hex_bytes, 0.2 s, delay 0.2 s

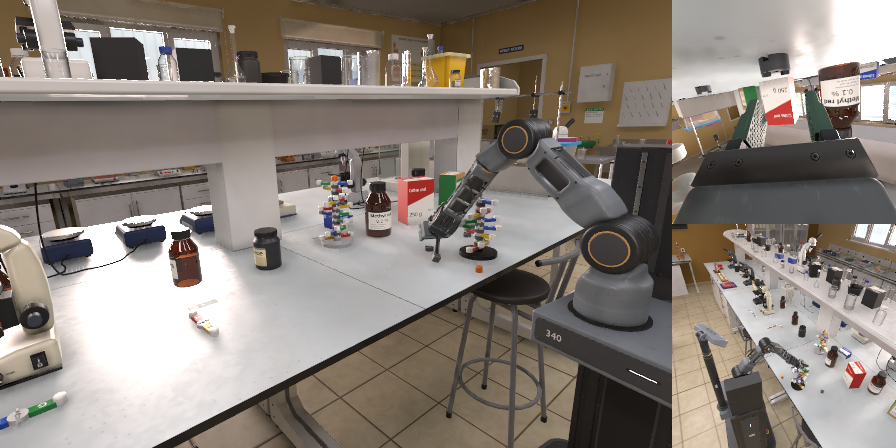R 316 410 1316, -7 50 86, -100 0 -8, 50. Base. Camera 1369, -1 26 97, 100 5 0

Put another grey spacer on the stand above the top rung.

88F7F684B80080080078D800800800
